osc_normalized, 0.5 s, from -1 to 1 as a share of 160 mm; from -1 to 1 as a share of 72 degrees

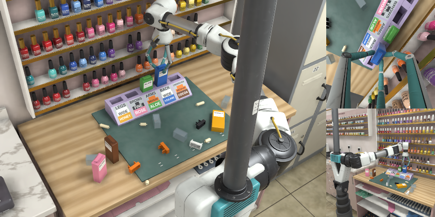R 763 -354 149, 2 0 -100, 100 -4 2, 24, tips 0 -25 199, 12 9 197, -12 9 197. Base. Camera -329 477 1192, 58 -45 -68, -59 -81 4

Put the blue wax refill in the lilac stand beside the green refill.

[0.004, 0.001, -0.178, 0.000, 0.000, 0.000, 0.91, 0.000, 0.000, 0.000, -0.044, 0.024, -0.006, 0.042, 0.035, -0.006, 0.000, 0.000, 0.000]
